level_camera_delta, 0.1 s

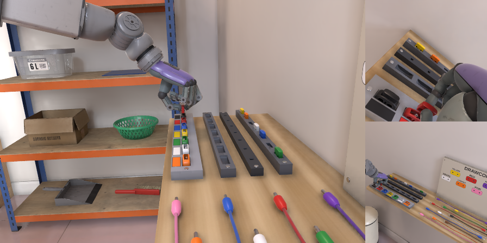R -9 172 680, 3 100 0, 100 -3 -6, 0, tips 18 40 103, 19 59 104, 6 34 77, -8 30 69, -17 31 62. Base. Camera 212, -1 28 96, 100 5 0

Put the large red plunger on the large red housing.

R500504499500500498500t500501499i500499499m500500500r500500499l501500500 B500500500
